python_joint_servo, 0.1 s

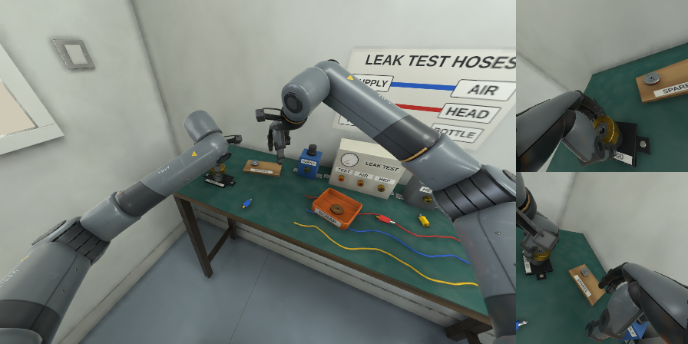R joints 79 48 -44 87 -116 87 -141, 615 -43 145, 0 1 -100, 99 17 0, 64, tips 17 6 124, 27 86 125, 6 87 125, -13 40 67. L joints 54 44 -38 103 37 -98 64, 654 165 55, 0 0 -100, -96 -28 0, 44, tips 17 -16 124, 26 -77 125, 6 -76 125, -13 -41 58. Torso joints 445. Base. Head 2 36. Camera 138 2 415, 81 2 -59, 3 -100 0
right.servo_j([1.382, 0.844, -0.772, 1.519, -2.023, 1.519, -2.459])
right.gripper.move(0.064)
right.move_thumb(0.017, 0.006, 0.124)
right.move_index(0.027, 0.086, 0.125)
right.move_middle(0.006, 0.087, 0.125)
right.move_ring(-0.013, 0.040, 0.067)
left.servo_j([0.949, 0.771, -0.667, 1.802, 0.640, -1.702, 1.123])
left.gripper.move(0.044)
left.move_thumb(0.017, -0.016, 0.124)
left.move_index(0.026, -0.077, 0.125)
left.move_middle(0.006, -0.076, 0.125)
left.move_ring(-0.013, -0.041, 0.058)
torso.move(0.445)
base.move(0.000, 0.000, 0.000)
head.move(0.028, 0.627)

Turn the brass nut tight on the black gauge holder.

right.servo_j([1.380, 0.847, -0.770, 1.521, -2.022, 1.518, -2.460])
right.move_middle(0.006, 0.088, 0.124)
left.servo_j([0.892, 0.850, -0.578, 1.824, 0.869, -1.469, 0.657])
left.gripper.move(0.029)
left.move_thumb(0.021, -0.058, 0.109)
left.move_index(0.024, -0.054, 0.119)
left.move_middle(0.006, -0.054, 0.117)
left.move_ring(-0.013, -0.042, 0.056)
base.move(0.000, 0.000, 0.001)
head.move(0.029, 0.624)
